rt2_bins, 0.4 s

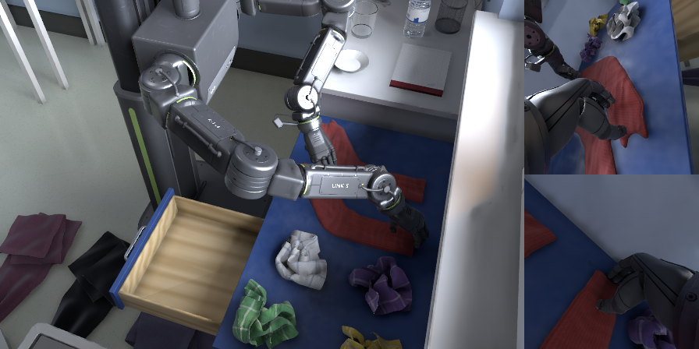R 685 -223 138, 0 0 -100, 100 0 0, 43, tips 13 12 105, 18 67 105, 3 67 105, -10 68 102, -23 70 92. L 424 -80 137, 11 9 -99, -64 77 0, 44, tips 13 -11 104, 18 -68 105, 3 -67 105, -10 -69 102, -23 -70 92. Base. Camera 606 -992 1217, -23 60 -77, 95 32 -3

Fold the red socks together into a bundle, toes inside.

0 128 127 123 128 128 128 118 128 128 128 128 128 128 128 128 128 128 128 128 128 128 128 128 129 125 128 128 128 116 128 128 128 128 128 128 128 128 128 128 128 128 128 128 128 128 128 128
